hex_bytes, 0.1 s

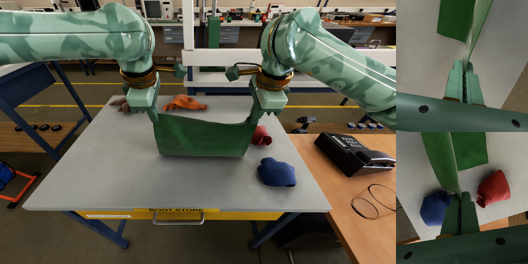R 158 267 340, 0 98 19, -1 -19 98, 2. L -122 261 341, -1 98 20, 0 20 -98, 2. Base. Head 0 43. Camera 1270, 0 68 73, 100 0 0

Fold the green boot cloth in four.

80377F856843801800FEA80087B85B7C88007FFFFF800800800800800
